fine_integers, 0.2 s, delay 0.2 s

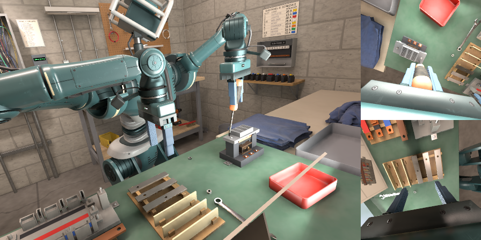R 308 -241 173, 0 0 -100, -95 32 0, 70. L 407 29 232, 1 1 -100, -12 -99 -1, 29. Base. Camera 643 -582 401, -58 75 -33, 81 58 -10
30804,-24101,17257,-18325,25494,-31,7011,40673,2945,23211,-31266,1885,-108,2899,0,0,0

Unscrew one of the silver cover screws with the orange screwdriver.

30859,-24086,17233,-18325,25496,-26,7011,39719,4151,22712,-28822,-12561,3,0,-6,-15,-2
